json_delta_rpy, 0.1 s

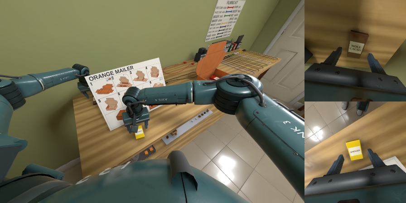R 363 145 53, -1 0 -100, -51 86 0, 73. L 553 525 47, 18 16 -97, -61 80 2, 79. Base. Head 12 44. Camera 110 17 507, 70 15 -70, 21 -98 0

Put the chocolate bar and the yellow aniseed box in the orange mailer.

{"right": {"position": {"x": -0.1, "y": -0.2, "z": -9.1}}, "left": {"position": {"x": 0.0, "y": -0.1, "z": -8.0}}}
